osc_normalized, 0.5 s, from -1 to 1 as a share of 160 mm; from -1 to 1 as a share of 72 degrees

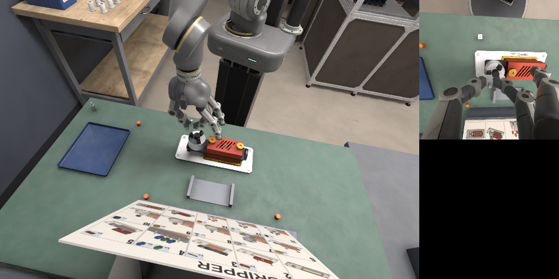R 451 19 153, -2 5 -100, -29 96 5, 8, tips 0 -16 176, 30 94 177, 0 15 178, -30 94 176. Base. Camera 817 231 641, -56 -22 -80, -47 88 9

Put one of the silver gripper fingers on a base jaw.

[0.008, 0.003, -0.025, -0.002, -0.003, 0.000, 1.00, 0.000, 0.000, 0.000, 0.000, 0.000, 0.000, 0.000, 0.000, 0.000, 0.000, 0.000, 0.000, 0.000, 0.000, 0.000]
